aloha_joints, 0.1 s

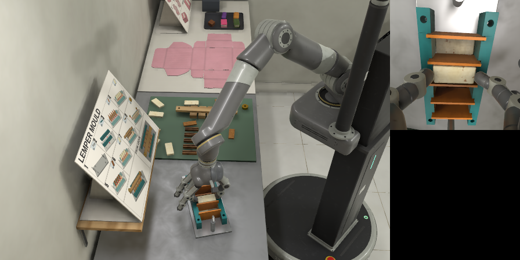R joints -62 48 25 87 -40 58 25, 180 612 70, 1 2 -100, 56 83 2, 62, tips 0 -45 176, 30 100 174, 0 40 178, -30 101 174. Torso joints 709. Base. Camera -472 1307 1269, 52 -52 -68, -72 -70 -2
[-1.083, 0.830, 0.436, 1.526, -0.706, 1.008, 0.435, 0.41, 0.000, -0.045, 0.176, 0.030, 0.100, 0.174, 0.000, 0.040, 0.178, -0.030, 0.101, 0.174, 0.709, 0.000, 0.000, 0.000]

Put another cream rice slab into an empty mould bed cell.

[-1.084, 0.831, 0.435, 1.526, -0.706, 1.007, 0.437, 0.42, 0.000, -0.046, 0.176, 0.030, 0.100, 0.174, 0.000, 0.042, 0.178, -0.030, 0.100, 0.174, 0.709, 0.000, 0.000, 0.000]
